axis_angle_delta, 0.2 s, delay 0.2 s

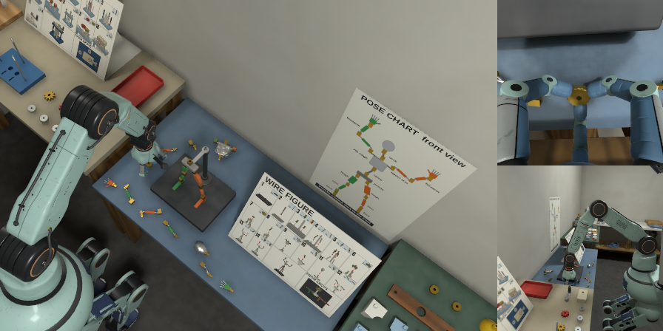R 431 83 669, -1 -1 -100, -84 54 0, 21, tips 0 -19 131, 15 9 131, -15 9 131. Base. Camera -13 -545 2192, 40 21 -89, 62 -78 9

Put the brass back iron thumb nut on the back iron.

position: 0.0 0.1 2.4; gripper: 0.6; thumb: 0.0 1.2 -0.8; index: -1.6 -0.9 -1.2; middle: 1.5 -1.0 -1.1
base: 0.0 0.0 0.0
